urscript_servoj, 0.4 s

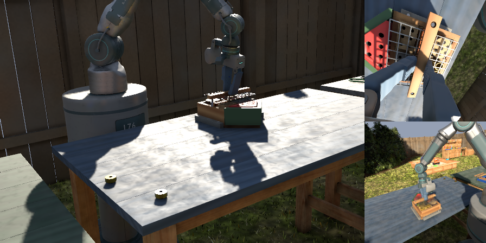R joints -32 30 111 9 46 -53, 423 275 872, -15 4 -99, -96 21 16, 21. Torso joints 126. Base. Camera 1367 -916 1191, -68 68 -28, 71 70 -5
servoj([-0.5530, 0.5215, 1.9363, 0.1559, 0.7990, -0.9184])
rq_move(196)
set_torso([0.126])
set_base([0.000, 0.000, 0.0000])

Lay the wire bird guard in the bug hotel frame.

servoj([-0.5531, 0.5375, 1.9407, 0.1591, 0.7778, -0.9226])
rq_move(254)
